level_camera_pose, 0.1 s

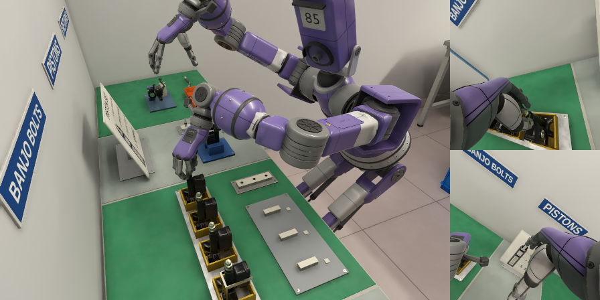R -159 309 844, 0 100 0, -94 0 -35, 96, tips 15 -12 123, 21 106 124, 4 106 125, -13 107 122. L -131 555 655, 0 100 1, 57 -1 82, 21, tips 15 -29 125, 24 -65 126, 6 -65 125, -10 -40 66. Base. Camera 1491, -2 59 80, 100 4 0
R460577461500600500406500465096t500500500i500500500m500500500r500500500 L467639414500600501557499582021t500500500i500500500m500500500r500500500 B500500500

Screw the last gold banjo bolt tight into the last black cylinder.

L467639414501600500508499600020
